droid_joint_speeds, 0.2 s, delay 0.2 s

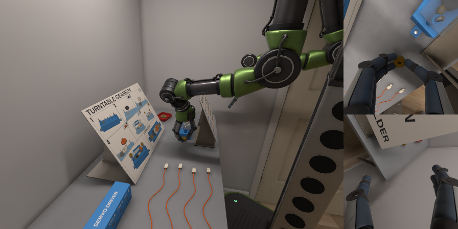R joints -15 -31 119 0 -83 0, 357 -146 172, 68 19 -71, 68 18 71, 126, tips 0 -75 146, 12 74 147, -12 74 147. L joints 15 -9 87 30 -105 50, 347 239 62, -1 1 -100, -44 -90 -1, 14, tips 0 15 144, 12 -16 146, -12 -17 146. Torso joints 827. Base. Camera -22 749 443, 61 -69 -39, -75 -66 1

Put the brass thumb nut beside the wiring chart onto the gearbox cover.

[0.00, 0.00, 0.00, 0.00, 0.00, 0.00, 0.00, 0.000, 0.000, 0.000, 0.000, 0.000, 0.000, 0.000, 0.000, 0.000, -0.09, -0.17, 0.31, 0.26, 0.68, 1.09, 1.00, 0.000, 0.000, 0.000, 0.000, 0.000, 0.000, 0.000, 0.000, 0.000, 0.000, 0.000, 0.000, 0.00]
